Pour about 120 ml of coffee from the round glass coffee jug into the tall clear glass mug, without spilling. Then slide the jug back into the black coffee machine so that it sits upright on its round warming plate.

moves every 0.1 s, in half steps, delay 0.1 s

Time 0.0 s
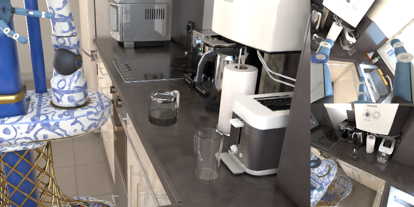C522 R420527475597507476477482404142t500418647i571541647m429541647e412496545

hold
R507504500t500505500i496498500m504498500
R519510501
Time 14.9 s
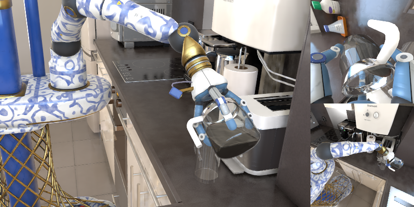C522 R544579412540566437517562576097t500441647i548527646m452528646e448518486

R501500503490500498500
R500498500490500498500
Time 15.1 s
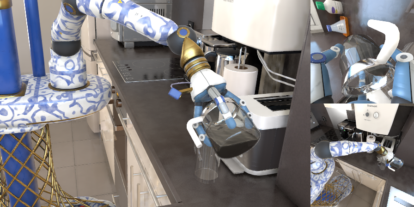C522 R545579412541564435518565574097t500441647i548527646m452528646e449517487

R500494500490500498500
R498496499491500496500
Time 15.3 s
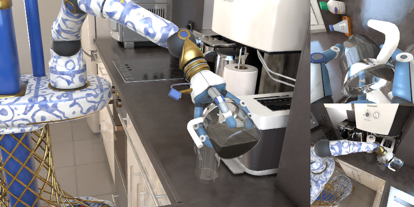C522 R545579412542561432518567572097t500441647i548527646m452528646e449516488

R498496499491500496500
R500496500492500497500
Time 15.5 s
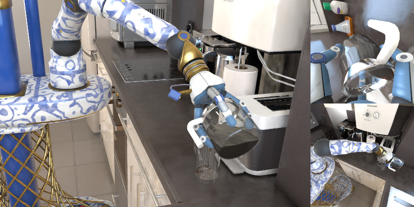C522 R545579412543558430519569569097t500441647i548527646m452528646e449515489

R500494500492500497500
R500496500492500497500
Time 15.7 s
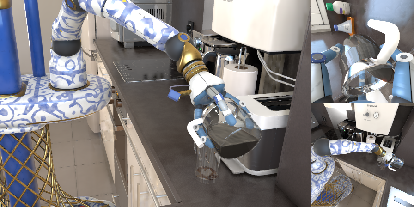C522 R545578412543555429520571567097t500441647i548527646m452528646e449515489

R500496500492500497500
R499496502492500497500
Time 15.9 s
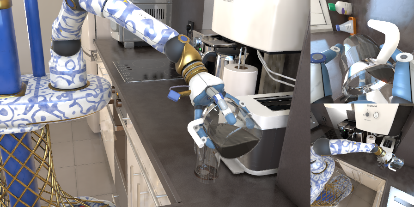C522 R545578412544553427521573565097t500441647i548527646m452528646e449514489

R498496503492500497500
R498496503492500497500
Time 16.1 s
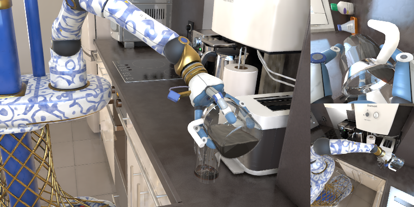C522 R545578412545550426522574563097t500441647i548527646m452528646e449514489

R498496503492500497500
R499496502494500498500
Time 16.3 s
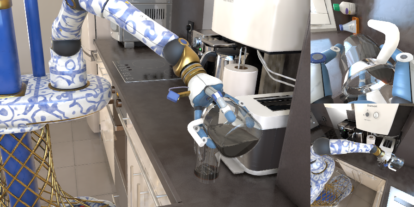C522 R545578412545548425523576561097t500441647i548527646m452528646e449514489

R499496502494500498500
R498496503494500498500
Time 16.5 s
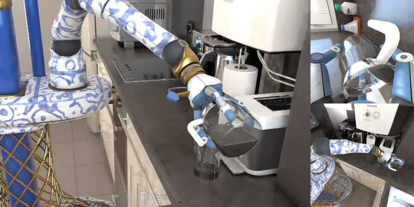C522 R545577412545546424523577560097t500441647i548527646m452528646e449514489

R498496503494500498500
R498496503494500498500
